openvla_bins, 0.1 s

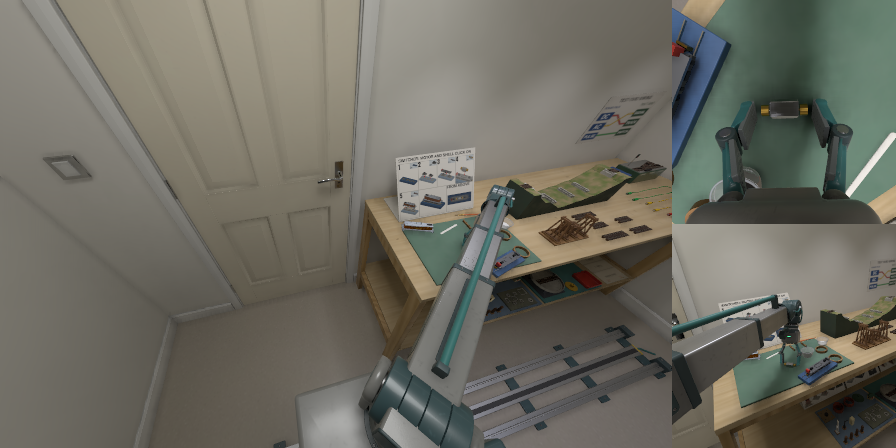R 578 94 944, -17 88 44, -87 -34 35, 60. Base. Camera 756, 0 -72 -70

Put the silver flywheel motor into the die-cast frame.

128 128 128 128 128 128 159 128 128 128
